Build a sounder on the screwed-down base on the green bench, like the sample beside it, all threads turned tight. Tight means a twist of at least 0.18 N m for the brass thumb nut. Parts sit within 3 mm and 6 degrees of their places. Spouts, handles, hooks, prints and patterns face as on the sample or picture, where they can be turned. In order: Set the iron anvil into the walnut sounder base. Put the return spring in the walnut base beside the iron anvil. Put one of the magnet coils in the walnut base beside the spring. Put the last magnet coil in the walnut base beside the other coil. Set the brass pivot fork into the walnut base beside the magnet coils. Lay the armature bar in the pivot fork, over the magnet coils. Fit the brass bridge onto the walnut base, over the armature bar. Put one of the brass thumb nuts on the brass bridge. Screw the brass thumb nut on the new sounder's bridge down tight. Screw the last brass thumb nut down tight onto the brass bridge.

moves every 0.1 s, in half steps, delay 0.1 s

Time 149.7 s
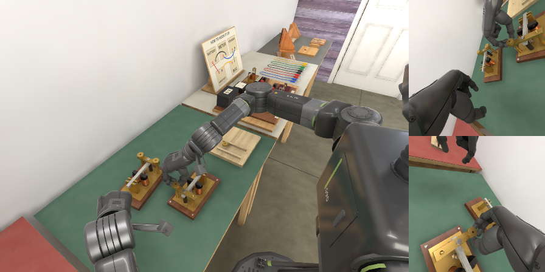C541 R479653365500600500400500500009t512534623i521563626m505553622r490543556l478542551e555605426 L447638325468594509514514402025t515481624i515426625m506456575r490460566l479461560e498616230

hold
Rt515525489i500480492m500495497
hold
Rt511522492i499482493m500496498
Rt505511497i498492498m500501501
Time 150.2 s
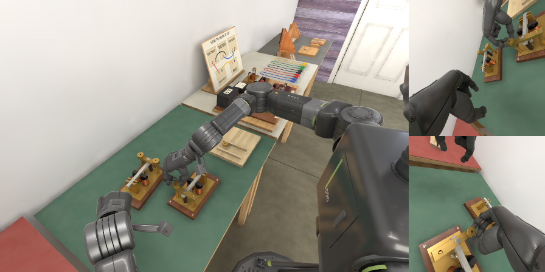C541 R479653366499600500400499500006t515534623i524563625m505548619r490543556l478542551e556605426 L447638325468594509514514402025t515481624i515426625m506456575r490460566l479461560e498616230

Rt499500500i499500500m500504502
Rt499499500i499501500m500505502
Rt501499500i499502500m500505502
Rt502499500i499502500m500504501
R502498496t502497500i499504500m500505501
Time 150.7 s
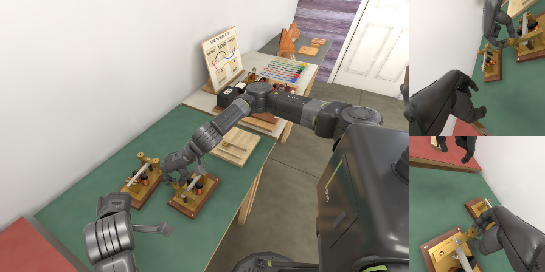C541 R479653365499600500400499500013t512531624i522565626m505554622r490543556l478542551e556605426 L447638324468594509514514402025t515481624i515426625m506456575r490460566l479461560e498616230

Rt503493500i500505500m500513502r500500503l501498502
Rt504493501i501502500m501516503r500499504l500499503
Rm501511502r501497505l501498506
Rt501499500m501503501r500498506
Rt500501500l500500503
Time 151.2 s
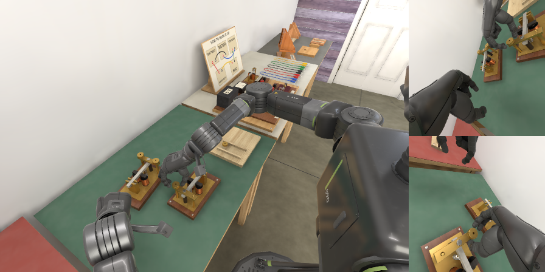C541 R479653365500600500400500500031t515523624i523569626m506570625r490540562l479539557e555605426 L447638324468594509514514402025t515481624i515426625m506456575r490460566l479461560e498616230

Rr500501503l500500502
Rr500500502l500500502
hold
hold
R505478496t500501500
R510460500500502500500
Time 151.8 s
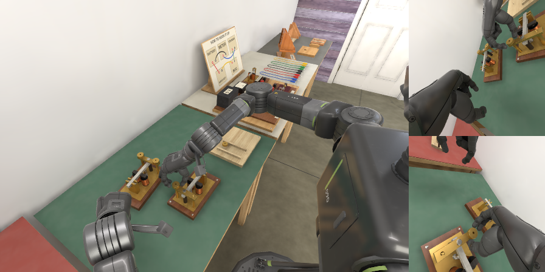C541 R479653365500600500400500500029t515524624i523569626m506569625r490540566l478539559e555605426 L447638324468594509514514402025t515481624i515426625m506456575r490460566l479461560e498616230

R532458531500508500500
R553474568500516500500t499497500i501502499m500503500
R565494591500522500500e579488553
R569508596500522500500
R568514594500522500500t500499500i500501500
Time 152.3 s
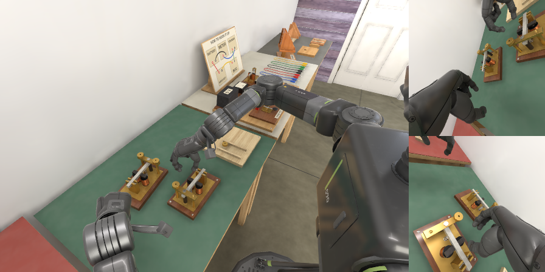C541 R490646379500600500401500512033t515523624i524570625m506571625r490540566l478539559e566601434 L447638324468594509514514402025t515481624i515426625m506456575r490460566l479461560e498616230

R569518596499522498500
R568518594502522499500
R568518594502522499500
R568518594500522500500
R567518593500522500500
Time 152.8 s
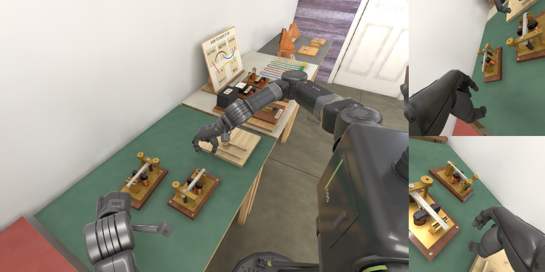C541 R509652406500600500406500533034t515522624i524571625m506572625r490540566l478539559e597600444 L447638324468594509514514402025t515481624i515426625m506456575r490460566l479461560e498616230

R567520593500522500500
R565522591500522500500
R564528587502520499500
R557534577502518499500
R541536557500514500500
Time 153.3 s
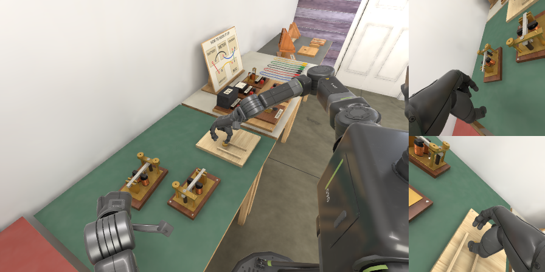C541 R526659429500600500413500550034t515522624i524571625m506572625r490540566l478539559e620596444 L447638325468594509514514402025t515481624i515426625m506456575r490460566l479461560e497616230

R526534533500508500500
R511520511500504500500
hold
R499498498
hold
hold
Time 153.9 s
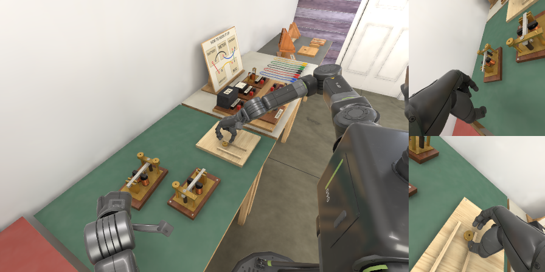C541 R529664434500600500416500554034t515522624i524571625m506572625r490540566l478539559e623595443 L447638325468594509514514402025t515481624i515426625m506456575r490460566l479461560e497616230

hold
hold
R499498496
R498498494
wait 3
R502510499
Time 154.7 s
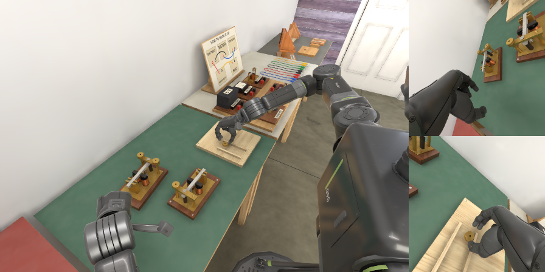C541 R528664434500600500416500554034t515522624i524571625m506572625r490540566l478539559e623595444 L447638325468594509514514402025t515481624i515426625m506456575r490460566l479461560e497616230

R502522499t500503500i500498500m500498500
R500526497t500505500i500496500m500496500
R500522497t500505500m500496500
R500514497t500504500i500496500m500496500
Rt500504500i500496500m500501500
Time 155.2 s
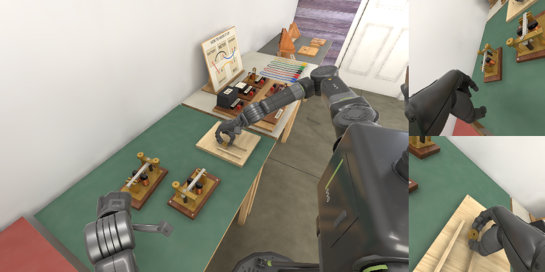C541 R528670433500600500416500554025t515527624i524567625m507568625r490540566l478539559e621597444 L447638325468594509514514402025t515481624i515426625m506456575r490460566l479461560e497616230

Rt500504500i500496500m500501500
Rt500504500i500496500
Rt500502499i499500500m500499500
Rt501506498i499498499m500496499r500500499l501500499
Rt501510497i499496498m499494498r500500497l501500497
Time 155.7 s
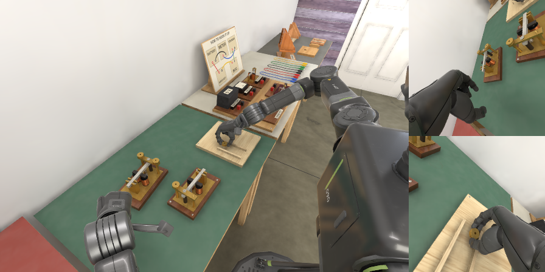C541 R529670433500600500416500554022t515530624i524565625m507568625r490540566l478539559e621597444 L447638325468594509514514402025t515481624i515426625m506456575r490460566l479461560e497616230

Ri499494498
Rt501509498i499493498r500500497
R502492499r500500497l500500498
R502482499t502509497l500500498
R499466493502496499500t502510497i499492498m500496499r500500497l500501498
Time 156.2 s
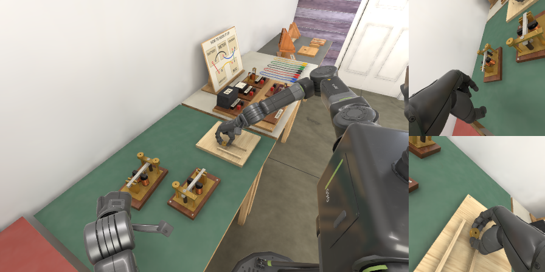C541 R528670433500600500415500553019t515532624i523565625m506566624r490540561l479540555e621597444 L447638325468594509514514402025t515481624i515426625m506456575r490460566l479461560e497616230

R494454479500486500500r500501497l501501498
R483450458500470500500t501506499i500494499m500499500l500501498
R474454437500454500500r500501498l500501498
R467462422500444500500r500501498l500501498
R465470416500440500500t501508498m500498500e465500507
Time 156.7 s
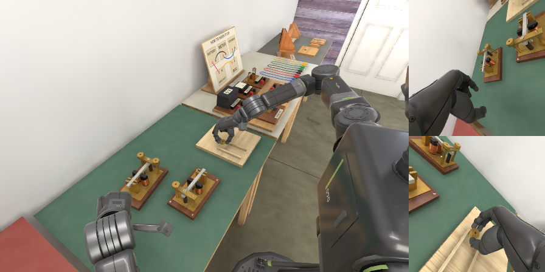C541 R525659424500600500405500531019t515531624i524565625m506566624r490541558l478541552e621596444 L447638325468594509514514402025t515481624i515426625m506456575r490460566l479461560e497616230

R465476416500438500500
R466476417500438500500r499501499
R466478417500438500500
R465478416498438501500
R465478416498438501500
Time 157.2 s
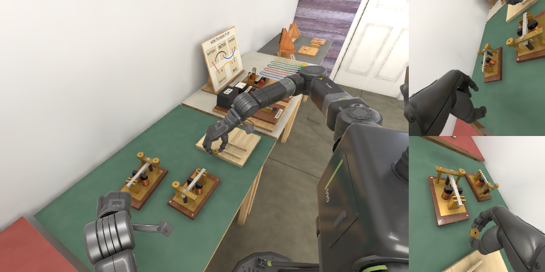C541 R515653402500600500403501476019t514531624i524565625m506566625r490542556l478542551e609597445 L447638325468594509514514402025t515481624i515426625m506456575r490460566l479461560e497616230

R466478417500438500500
R468478416500438500500
R468478416500438500500i499493498m500497499r500501500
R468478419500438500500e410500478
R466478417500438500500
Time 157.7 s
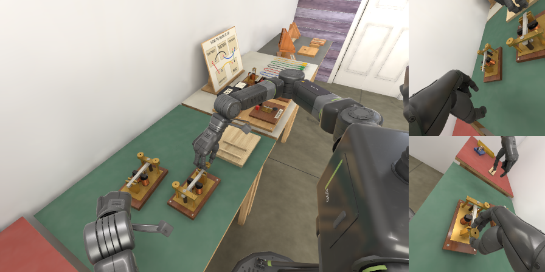C541 R505648379501600500435501424018t514531624i524564625m506565625r490542556l478542551e583599442 L447638324468594509514514402025t515481624i515426625m506456575r490460566l479461560e497616230

R466478417500438500500t502510497i498493498
R468482416498438501500t502511497i498492498m500497499
R469488420498442501500t502512497m500496499
R471498424501444502500
R478512439501456502500
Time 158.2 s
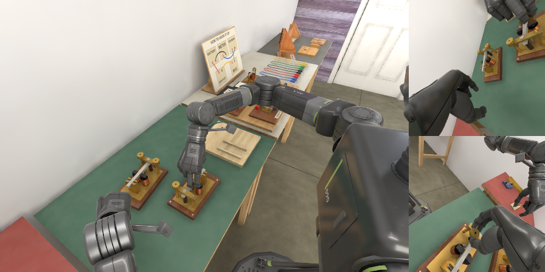C541 R497644360501600500478500402018t515531624i524564625m506565625r490543556l478542551e563601432 L447638324468594509514514402025t515481624i515426625m506456575r490460566l479461560e498616230

R487526464500474500500
R496526488500490500500
R502514499t502509498i499492498m500498499
Rt502507498i499493498
hold
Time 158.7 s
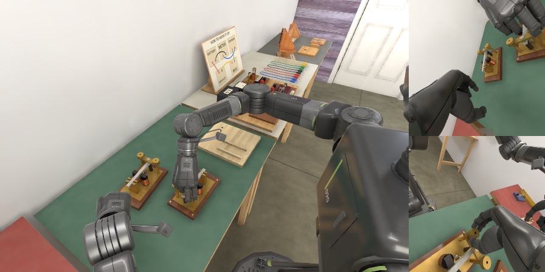C541 R494649353500600500496500400018t515531624i524564625m506565625r490543556l478542551e553605424 L447638324468594509514514402025t515481624i515426625m506456575r490460566l479461560e498616230

Rt502508498
Ri499494498m500499500
hold
R504498502
hold
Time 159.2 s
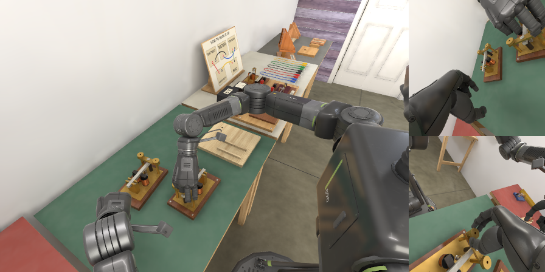C541 R494649353500600500495500400019t515531624i524564625m506565625r490543556l478542551e553605424 L447638324468594509514514402025t515481624i515426625m506456575r490460566l479461560e498616230

hold
hold
R504498502499498506500e509496508
R505500504498500517500e522498518
R506502505497500520500
R505506504
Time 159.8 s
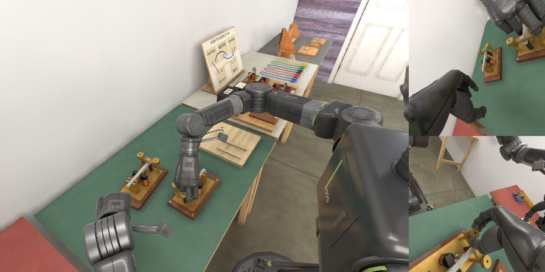C541 R495650354493600500495499400019t515531624i524564625m506565625r490543556l478542551e557605427 L447638324468594509514514402025t515481624i515426625m506456575r490460566l479461560e498616230

R503506500498500504500
R502508499
hold
R502502499
R503498500t501510497i499493498m500498499
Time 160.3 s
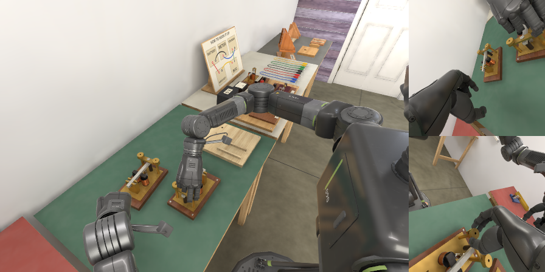C541 R495652354490599499495498400019t515530624i524564625m506565625r490543556l478542551e557606427 L447638324468594509514514402025t515481624i515426625m506456575r490460566l479461560e498616230

Rt501511497
R502498499
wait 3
R502498499500514500500t501508498i499494499m501499500
R502498499500528500500
R502498499501536502500t501509497i499494498
R502498499501536502500t502509498
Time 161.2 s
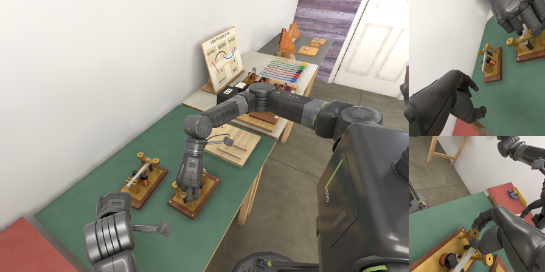C541 R495651354490600500483498402019t514530624i524564625m507565625r490543556l478542551e560605429 L447638324468594509514514402025t515481624i515426625m506456575r490460566l479461560e498616230

R502498499500536500500
R500498500500536500500
R500498500500536500500t503509498
R500498500500534500500t502507498i499496499
R498498501497522490500t500502500i500498500m500499500e498492501
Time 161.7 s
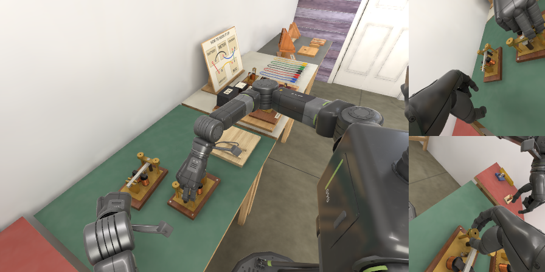C541 R495651354491600504452499412019t515530624i524564625m507565625r490543556l478542551e562604431 L447638324468594509514514402025t515481624i515426625m506456575r490460566l479461560e498616230

R493498501494508482500t499499500i500501500m500501500
R474498495493502485500t499498500m500502500
R459498489t500498500i500502500m500503500
R479498486t500499500i500503500m500503500
R509498485t501499499m500503500
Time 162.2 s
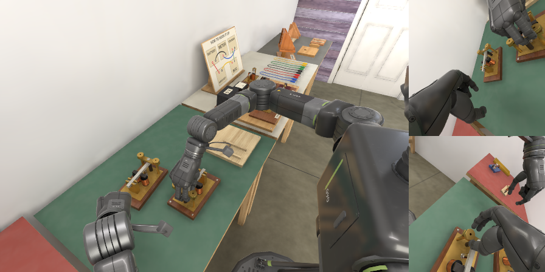C541 R489652353500600500446500416025t514526625i524565625m507568625r490543556l478542551e557603427 L447638325468594509514514402025t515481624i515426625m506456575r490460566l479461560e498616230

R529498485m500501500
R537498482
R536498477t507501500
R531498478t510506500
R541498507t509509500e525490519
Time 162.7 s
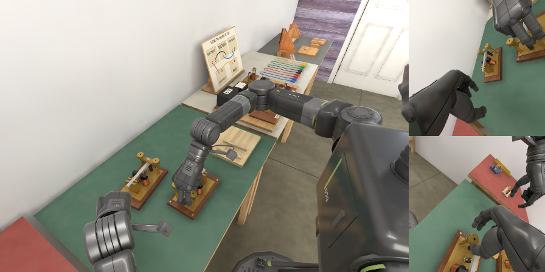C541 R495652350500600500446500416035t511518624i524567625m507569625r490543556l478542551e558604428 L447638325468594509514514402025t515481624i515426625m506456575r490460566l479461560e498616230

R549498540t505509499e553492535
R527498548t500501500i500501500r500499504l500499503e541494527
R493500533t498498500e509498505
R465500527m499497499r500499503e491502495
R453500534m498494498r500500502l500500502
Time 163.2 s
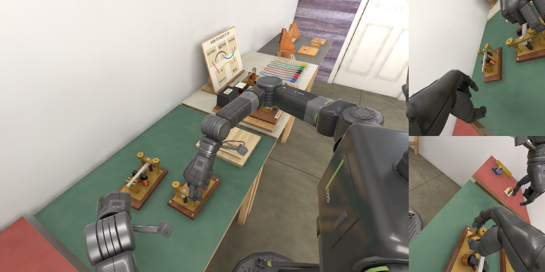C541 R501651355500600499447500415032t516525624i524568625m510577627r490542560l478541554e564602433 L447638324468594509514514402025t515481624i515426625m506456575r490460566l479461560e498616230

R457502536m497487497r500500502
R460500531503502500500m497486497
R467500490i496488498l501500501
R474500450i497487498m500501500r500499501
R494498446i499496500m501503501r500499501
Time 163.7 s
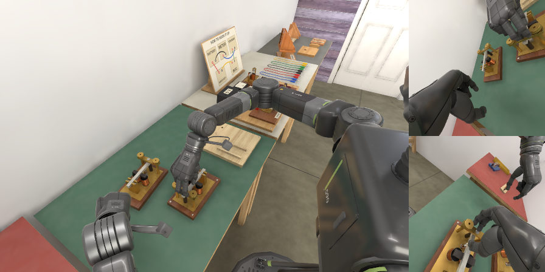C541 R491652359501600500447500415029t515524624i524571625m506566624r490541562l478541556e561603430 L447638325468594509514514402025t515481624i515426625m506456575r490460566l479461560e497616230

R514496469i500501501m501503501r500499503l500500501
R528498481i501503501r500500502l500500502
R534498482m500501500r500500502
R533498477t507504500l500499501e502494503
R530498480t509507500
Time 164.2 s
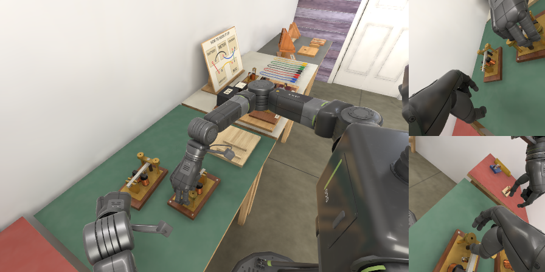C541 R493652351500600501447501415035t508519624i524569625m507569625r490541564l478541558e558603428 L447638325468594509514514402025t515481624i515426625m506456575r490460566l479461560e497616230

R540498509t507510500
R549500540l501499501
R525500546t499501500r500500501
R492498532t498498500
R464498528
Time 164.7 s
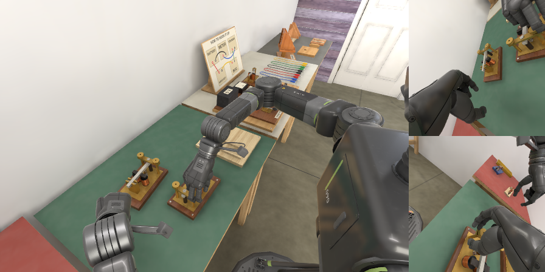C541 R502652354500600500447500415029t517527624i524569625m507572626r490540565l479539559e565603433 L447638324468594509514514402025t515481624i515426625m506456575r490460566l479461560e498616230

R452500532m498493499
R454502535t499499500m497487498
R462500532m497486497
R468500492i497489498m499494498e470494480
R474500450i498488498m500501500e452494467
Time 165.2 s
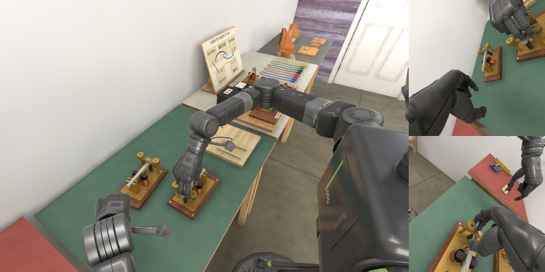C541 R492652360500600500447500415031t515524624i525575626m506566625r490540566l479539559e561603431 L447638324468594509514514402025t515481624i515426625m506456575r490460566l479461560e497616230

R492498443i499495499
R514498469i500501500
R528498484
R534498482m500501500
R533498477t507503500
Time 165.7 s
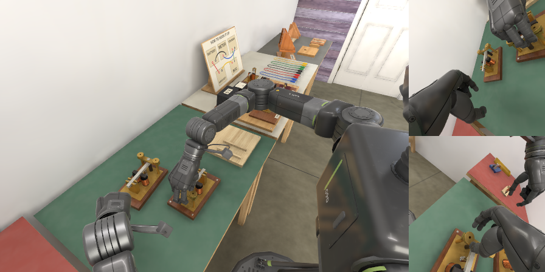C541 R491652352500600501447501415031t509522624i523568625m506569625r490540566l479539559e557602428 L447638324468594509514514402025t515481624i515426625m506456575r490460566l479461560e497616230

R530498480t509507499
R539498508t508510499
R547498542t503506499
R527498548t499500500
R493498533t497498500
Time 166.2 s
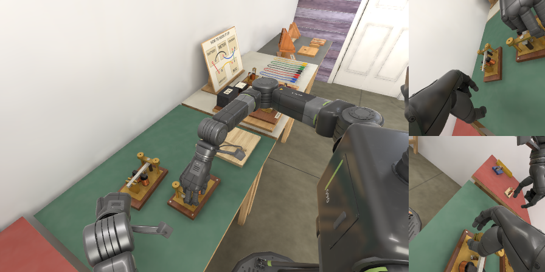C541 R502652354500600501447500415029t518526624i524569625m506572626r490540566l479539559e565603433 L447638324468594509514514402025t515481624i515426625m506456575r490460566l479461560e498616229

R466500528
R453500534m498491499
R454502535m497486497e492494496
R460502531i498495500m499485497
R468502492i497489499m500494498
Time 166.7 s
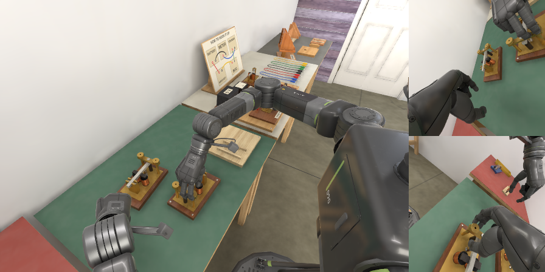C541 R495652358500600500448500415035t515524624i526579626m506571626r490540566l479539559e563603432 L447638323468594509514514402025t515481624i515426625m506456575r490460566l479461560e498616230

R474500450i498488499m500501501
R493498445i500496500m500505502
R513498467i500501500
R528498484
R534498482t503501501i500502500
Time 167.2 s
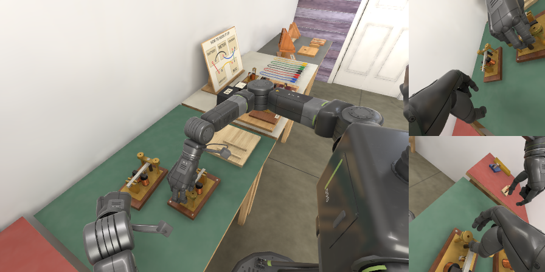C541 R490652352500600501447501415030t511523624i523568625m506569626r490540566l479539559e557603428 L447638324468594509514514402025t515481624i515426625m506456575r490460566l479461560e498616230

R533498477t507503501
R531498478t509507500
R540498509t508510499e530496522
R547498542t503507499e555494538
R527498548t499501500e542494528
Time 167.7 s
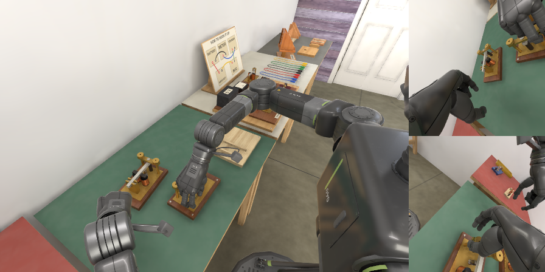C541 R499652351500600501447501415028t517526624i523569625m506569626r490540566l479539559e563602432 L447638324468594509514514402025t515481624i515426625m506456575r490460566l479461560e498616229

R493500533t497498500
R466500528m500495498
R453500534m498492498
R455502537m497486496
R464502532m498485496
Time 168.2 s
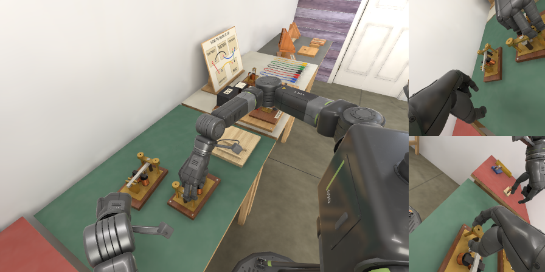C541 R497652357500600500448500415037t515524624i525574626m507579627r490540566l479539559e564602432 L447638323468594509514514402025t515481624i515426625m506456575r490460566l479461560e498616230

R492502496i498488498m500495498
R517500459i499488498m501501501
R521498458i499490498m501504502
R513498477i500491498
R504498495i500494499
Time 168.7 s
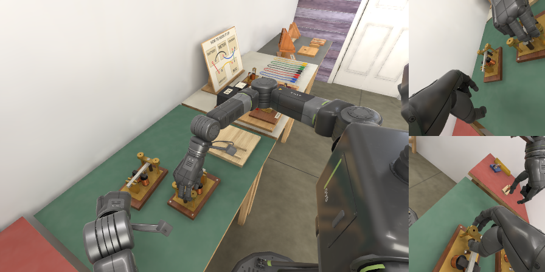C541 R494652355500600501447501415029t515524624i523569625m506567625r490540566l479539559e561603430 L447638325468594509514514402025t515481624i515426625m506456575r490460566l479461560e497616230

Ri500497500m500501500
Ri500499500
Ri500500501
Ri500501500
R500498497i500501500
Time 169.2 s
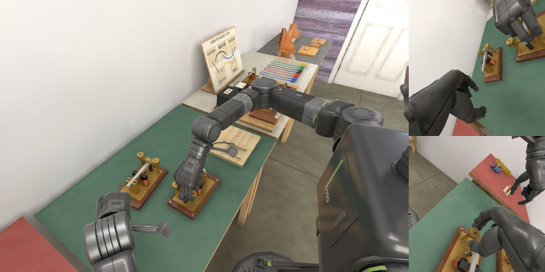C541 R495652354500600501447501415028t515524624i524566625m506569625r490540566l479539559e560603430 L447638324468594509514514402025t515481624i515426625m506456575r490460566l479461560e498616230

R495498494i500502500
R476498488
R459498486i500503500e470498478
R476498486i500502500e478492484
R507498487498500501500t501504500e496494498
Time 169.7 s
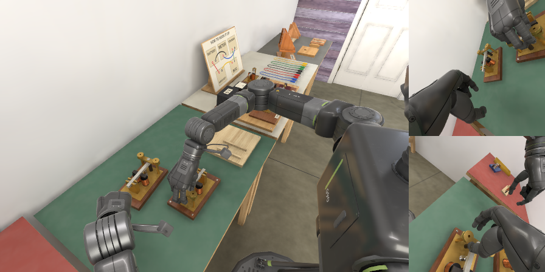C541 R489652352500600501447501415032t514522624i524568625m506569625r490540566l479539559e557603427 L447638324468594509514514402025t515481624i515426625m506456575r490460566l479461560e498616230

R529498485e508500507
R537498482t504504500
R534498476t509505500
R533498477t513508500
R544498504t514513499
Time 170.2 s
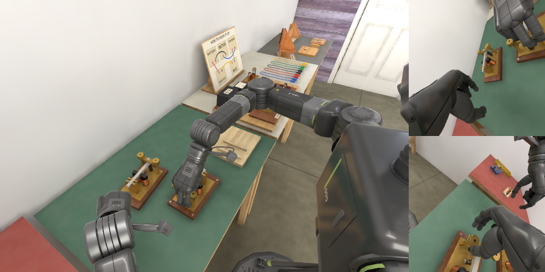C541 R495653349500600500447500415037t513517625i524569625m506569625r490540566l479539559e557602428 L447638325468594509514514402025t515481624i515426625m506456575r490460566l479461560e497616230

R549498538t509514498
R525498546t500503499
R493498533t496497500
R465500527t495496501
R455500530t497497501m498493499
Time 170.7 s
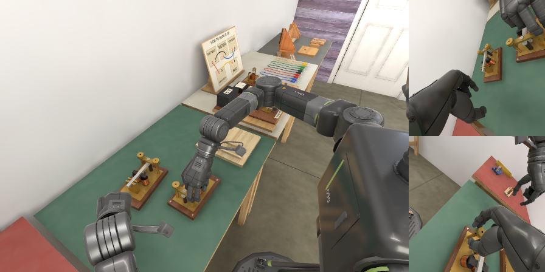C541 R498652355500600499447499415032t516526624i524569625m508578627r490540566l479539559e564602432 L447638324468594509514514402025t515481624i515426625m506456575r490460566l479461560e498616230

R459500532m498489498
R465500527m499491498
R469500489i498491499m500498499e469494479
R474498447i499492499m500501500
R493498445i500498500
